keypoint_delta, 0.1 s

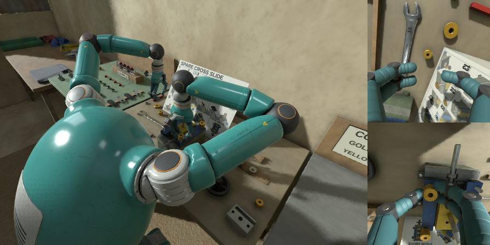R 0 484 548, -1 100 4, -80 -3 59, 15, tips 0 -16 145, 12 16 146, -12 17 146. L -120 495 873, 0 100 0, 48 0 87, 36, tips 0 28 130, 12 -26 131, -12 -26 130. Base. Camera 1453, 1 61 79, 100 -2 0

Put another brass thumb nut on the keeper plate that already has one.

R500506500488499509512501491t500515493i500488495m500487495 Lt500501500i500500500m500501500 B500500500
